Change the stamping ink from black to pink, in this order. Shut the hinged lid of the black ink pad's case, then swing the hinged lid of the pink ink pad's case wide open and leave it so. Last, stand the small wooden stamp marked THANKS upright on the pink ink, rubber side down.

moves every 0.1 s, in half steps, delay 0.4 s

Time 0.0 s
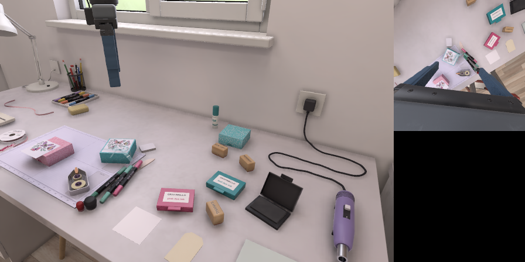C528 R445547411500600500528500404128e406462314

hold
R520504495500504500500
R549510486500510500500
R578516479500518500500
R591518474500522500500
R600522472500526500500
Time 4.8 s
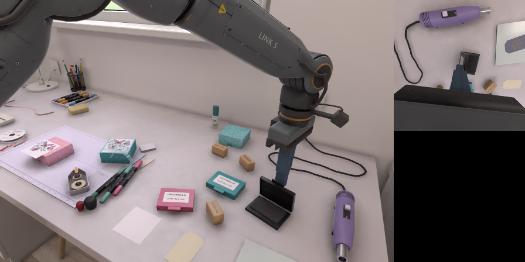C528 R552601369500600500430500428000e465491326

R485532486
R492524492
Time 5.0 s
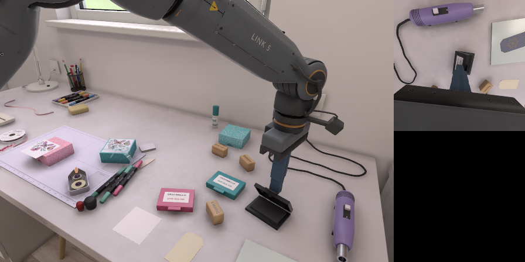C528 R548604365500600500430500428000e462488324

R497516495
R497512497
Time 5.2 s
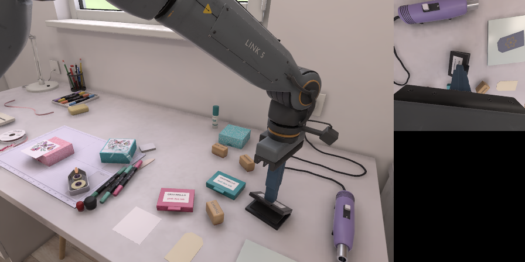C528 R545608362500600500430500428000e461486322

R496510499
R498510500
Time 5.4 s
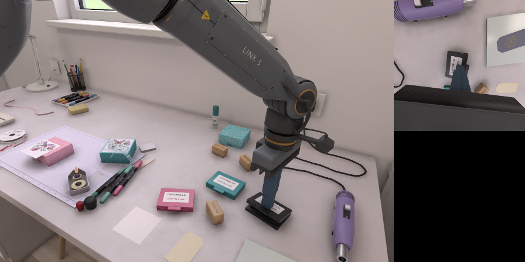C528 R543611361500600500430500428000e461486322

hold
hold
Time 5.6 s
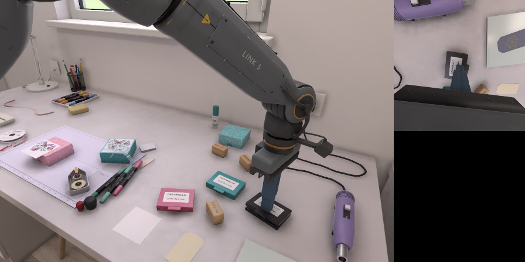C528 R543612360500600500430500428000e461487322

R498486500500498498500
R492470500503494497540
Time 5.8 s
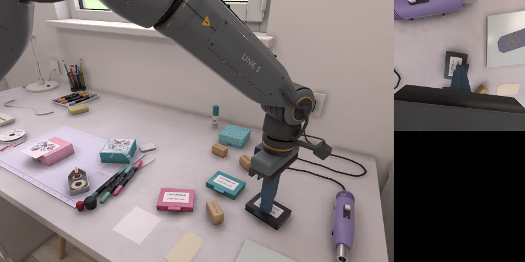C528 R543613360500600500430500428000e462487322

R471456501508488492540
R453454498516480487540
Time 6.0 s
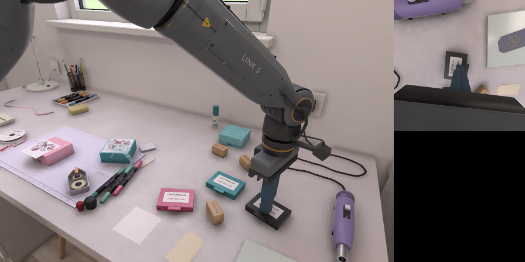C528 R543614360500600500430500428000e462487322

R441456497520474485540
R435466496520474485527
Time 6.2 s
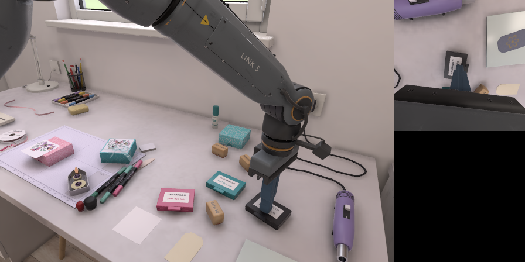C528 R542612360501600500431501428000e461486322

R433474497522474487500
R433480495524472488500
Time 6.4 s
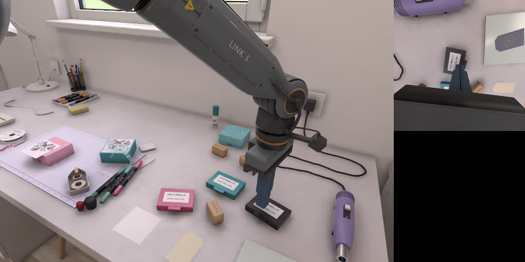C528 R539607360504600504435506424012e456482320

R435486496523472489500
R433490495523472489500
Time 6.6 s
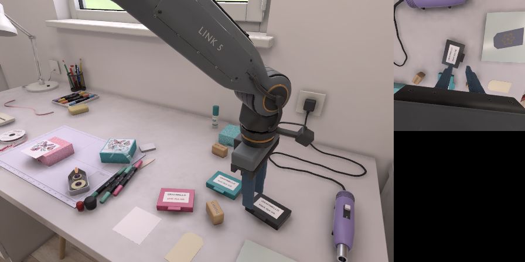C528 R532603360509599513444516419049e448475315

R435494496525472492500
R433496495527472492500
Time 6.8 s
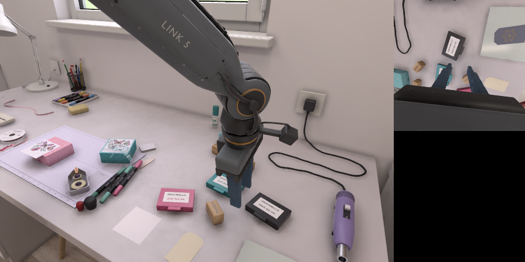C528 R525600360513597522453526416050e440470311

R433500497528474495500
R431504497528474495500
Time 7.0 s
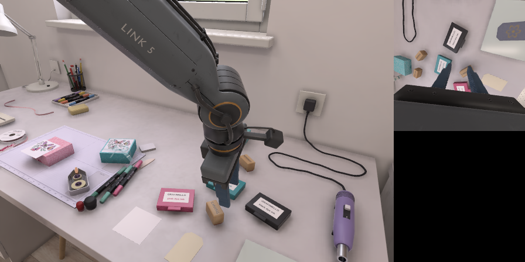C528 R518599359514594532463535414050e433467307

R430510500528474495500
R427514502528474497500
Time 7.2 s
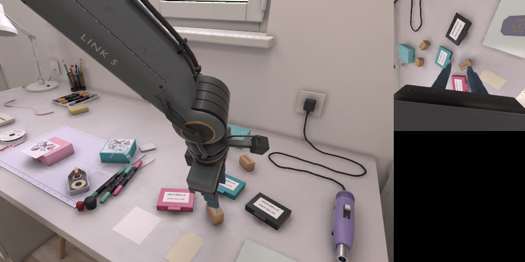C528 R511598359513590542473544414050e428465303

R434520506525482498500
R444524508523492500500
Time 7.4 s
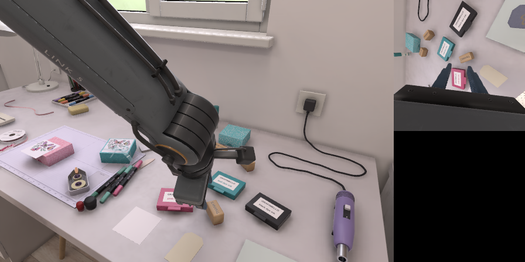C528 R503598358511584553482554418050e424463301

R467518506513496499500
R489506501504498499500
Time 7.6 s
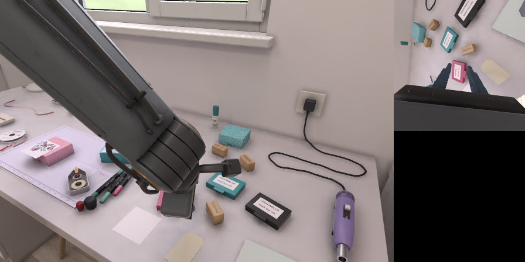C528 R496600358508578562491562422050e424463299

hold
R500500500
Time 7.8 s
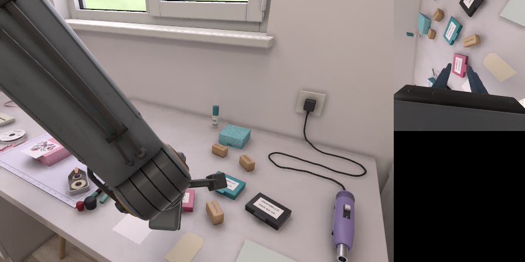C528 R489602359505572569495569428050e426464298

R500504502
R500522506
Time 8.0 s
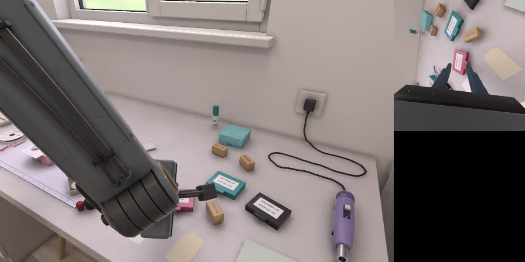C528 R487603359504570572496572431050e428464298

R501538513500498500500
R503538521
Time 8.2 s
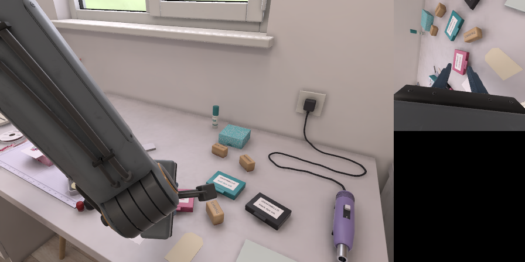C528 R486603359504569572497572431050e428464298

R502526525
R502512523
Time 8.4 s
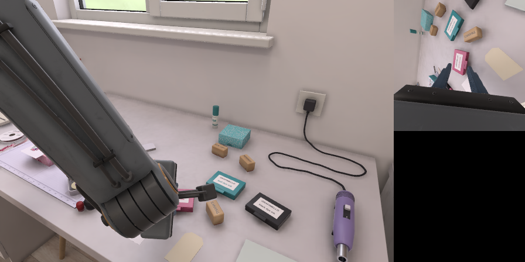C528 R486604359504569572496572431050e429464298

R501502519
R501490513
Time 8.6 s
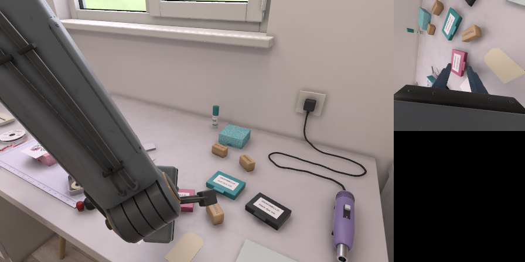C528 R487609361504569572497572431050e433466299

R500476508
R499466510
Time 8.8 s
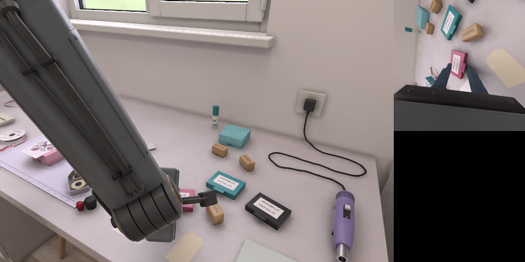C528 R487611364503569572497572431050e437468301

R502460517
R502458523
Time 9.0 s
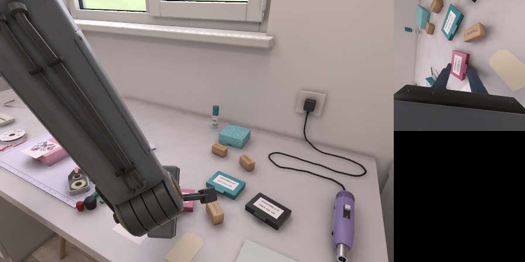C528 R487611366504569572497572431050e437468302

R501462529498498501500
R500472531485498502500
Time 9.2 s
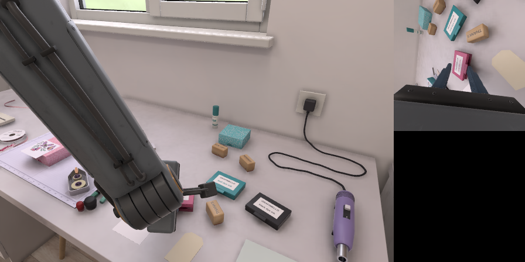C528 R487608367504569572497572431050e435467302

R502482532470500503500
R504486532465500501500
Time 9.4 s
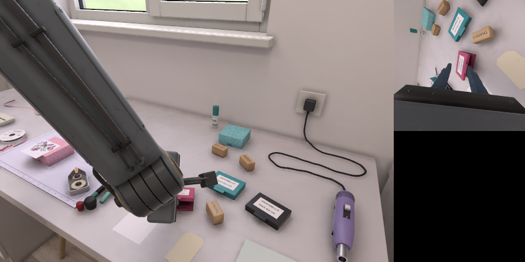C528 R487604369504570572497572430050e431465302

R504490534463500501500
R504492534463500501500
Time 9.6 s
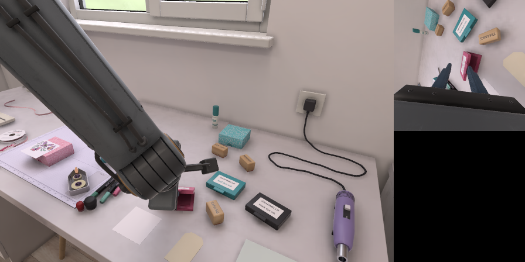C528 R487600372503571570497570429050e427464302

R502494533465500501500
R502498532462502503500
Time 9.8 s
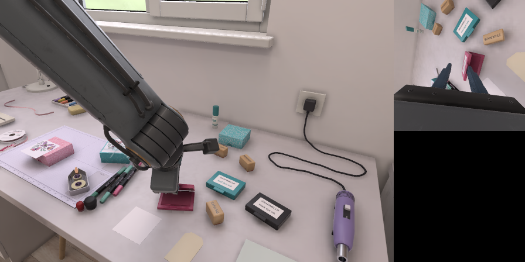C528 R487599374502577563497563423050e422463303

R502500532462502503500
R504504532463500501500
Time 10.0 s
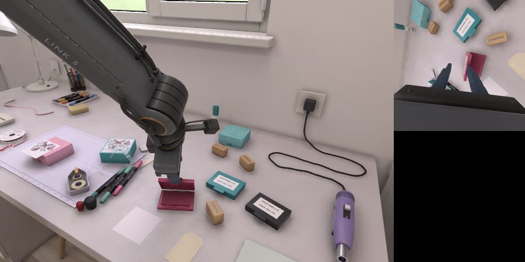C528 R487597379502587549497549413050e420463305

R504508532463500501500
R504510534467500502500
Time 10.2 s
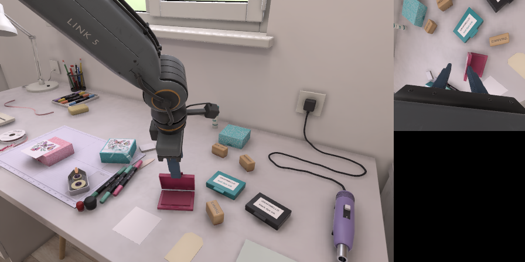C528 R487597383501593537497537407050e420463308

R501512535475500502500
R500514533485500500500
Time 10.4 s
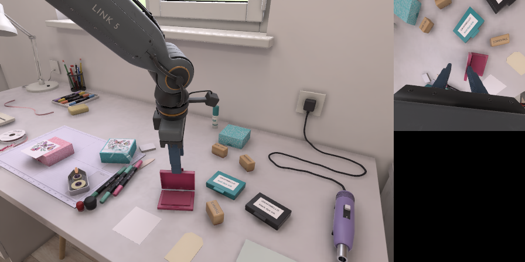C528 R488597386501597523496523403050e422465313

R501514529
R502500517
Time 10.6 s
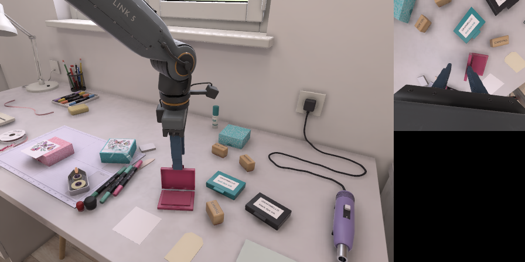C528 R488598390500600509496509401050e425467319

R500482506
R499464498
